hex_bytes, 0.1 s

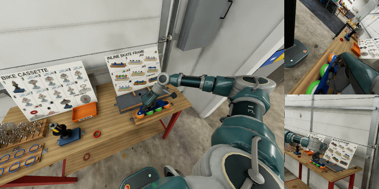R 43 524 344, 1 100 0, -87 1 -50, 7, tips 17 31 106, 18 61 107, 7 45 63, -10 42 56, -22 42 51. Base. Head -23 48. Camera 575, 0 74 67, 100 0 0

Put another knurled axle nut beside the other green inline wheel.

7FF7F78017FE7F7A21FFF800800800800800800800800800800800800800800800800800800800800
